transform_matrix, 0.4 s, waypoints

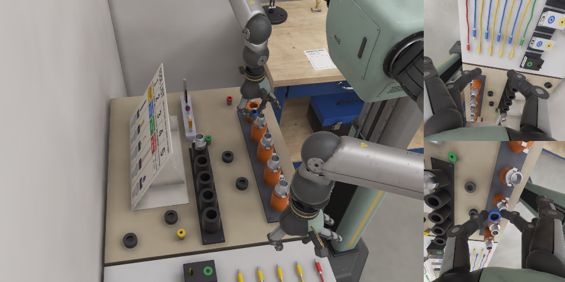R 342 -95 1075, -8 -2 -100, -97 -25 8, 19, tips 0 -19 144, 23 79 145, 0 17 146, -23 81 144. L 416 398 1134, -1 0 -100, 100 0 -1, 46, tips 0 33 145, 23 -102 129, 0 -31 146, -23 -102 129. Base. Camera 706 761 1951, -17 -65 -74, -97 24 1
right matrix: 0.247 -0.966 -0.079 0.342 -0.969 -0.246 -0.022 -0.095 0.002 0.082 -0.997 1.075; gripper: 0.019; thumb: 0.000 -0.019 0.144; index: 0.023 0.079 0.145; middle: 0.000 0.017 0.146; ring: -0.023 0.081 0.144
left matrix: 0.004 1.000 -0.012 0.416 1.000 -0.004 -0.004 0.398 -0.004 -0.012 -1.000 1.134; gripper: 0.046; thumb: 0.000 0.033 0.145; index: 0.023 -0.102 0.129; middle: 0.000 -0.031 0.146; ring: -0.023 -0.102 0.129
base: 0.000 0.000 0.000

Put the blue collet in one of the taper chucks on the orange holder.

right matrix: 0.247 -0.966 -0.080 0.310 -0.969 -0.246 -0.017 0.035 -0.004 0.082 -0.997 1.051; gripper: 0.004; thumb: 0.000 -0.008 0.140; middle: 0.000 0.000 0.139; ring: -0.023 0.080 0.145
left matrix: 0.004 1.000 -0.012 0.416 1.000 -0.004 -0.006 0.398 -0.006 -0.011 -1.000 1.134; thumb: 0.000 0.032 0.145; index: 0.023 -0.102 0.130; middle: 0.000 -0.032 0.146
